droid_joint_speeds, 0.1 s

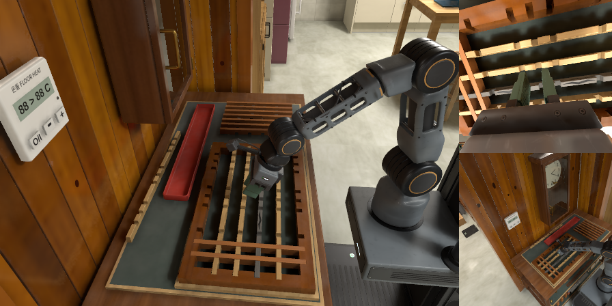R joints -16 5 117 -12 35 24, 493 100 866, 42 0 -91, 0 -100 1, 24. Torso joints 308. Camera 455 761 1488, 11 -79 -61, -99 -12 -3

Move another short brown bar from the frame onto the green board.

[-0.58, 0.25, -0.32, -0.32, 0.20, 0.77, 0.74, 0.000]
